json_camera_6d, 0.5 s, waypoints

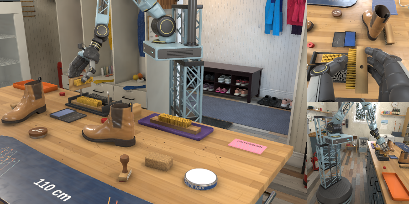R -388 -128 1644, -38 89 -25, -79 -17 58, 52, tips 0 -40 176, 30 28 179, 0 35 178, -30 36 178. Base. Camera 530, -1 -95 -31
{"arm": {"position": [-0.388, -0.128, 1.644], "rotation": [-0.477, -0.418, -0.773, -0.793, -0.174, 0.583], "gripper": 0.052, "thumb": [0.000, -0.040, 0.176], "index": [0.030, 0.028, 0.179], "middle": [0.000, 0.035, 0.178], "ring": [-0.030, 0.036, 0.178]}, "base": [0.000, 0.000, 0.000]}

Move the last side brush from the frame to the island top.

{"arm": {"position": [-0.420, -0.160, 1.653], "rotation": [-0.477, -0.417, -0.774, -0.794, -0.175, 0.583], "gripper": 0.037, "thumb": [0.000, -0.025, 0.173], "index": [0.030, 0.018, 0.176], "middle": [0.000, 0.028, 0.177], "ring": [-0.030, 0.028, 0.177]}, "base": [0.000, 0.000, 0.000]}
